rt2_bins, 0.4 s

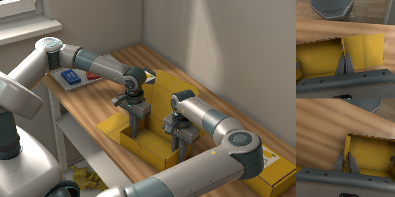R 607 -109 24, 1 1 -100, -1 100 1, 19. L 598 106 15, 0 0 -100, -2 100 0, 3. Base. Camera -235 -704 1034, 60 54 -59, 68 -73 3

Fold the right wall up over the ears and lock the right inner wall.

0 128 127 128 128 127 129 241 128 128 128 128 128 128 255 128 128 128
